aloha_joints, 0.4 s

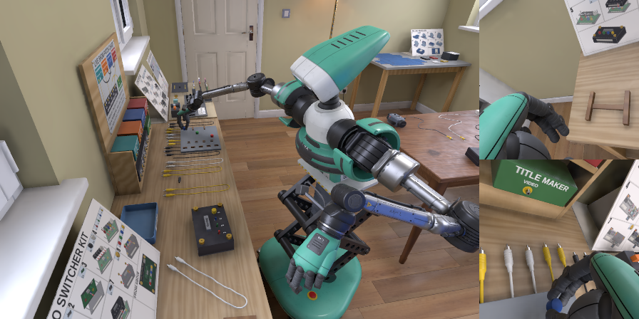R joints 85 88 -93 61 78 -39 35, 442 -762 48, 1 0 -100, 62 -78 0, 9, tips 15 36 124, 24 59 125, 6 60 125, -10 40 60, -21 41 54. L joints 138 109 -112 131 63 -81 45, 420 432 205, 1 0 -100, -92 -39 -1, 25, tips 15 -27 125, 24 -67 126, 6 -67 126, -10 -41 66, -21 -39 60. Torso joints 187. Base. Camera 713 768 805, -31 -78 -54, -93 37 1
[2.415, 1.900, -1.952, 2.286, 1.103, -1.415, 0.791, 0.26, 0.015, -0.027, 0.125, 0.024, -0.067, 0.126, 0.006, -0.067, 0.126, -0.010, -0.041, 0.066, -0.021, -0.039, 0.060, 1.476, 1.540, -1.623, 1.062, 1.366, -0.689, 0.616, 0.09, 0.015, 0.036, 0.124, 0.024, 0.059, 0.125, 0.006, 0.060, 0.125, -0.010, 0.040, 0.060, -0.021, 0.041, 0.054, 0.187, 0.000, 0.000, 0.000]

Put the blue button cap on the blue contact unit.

[2.415, 1.901, -1.952, 2.286, 1.104, -1.415, 0.791, 0.26, 0.014, -0.027, 0.124, 0.024, -0.067, 0.126, 0.006, -0.067, 0.126, -0.010, -0.041, 0.065, -0.021, -0.039, 0.060, 1.486, 1.549, -1.609, 1.072, 1.359, -0.711, 0.609, 0.00, 0.017, 0.054, 0.117, 0.022, 0.049, 0.122, 0.006, 0.051, 0.121, -0.010, 0.041, 0.057, -0.021, 0.041, 0.052, 0.187, 0.000, 0.000, 0.000]
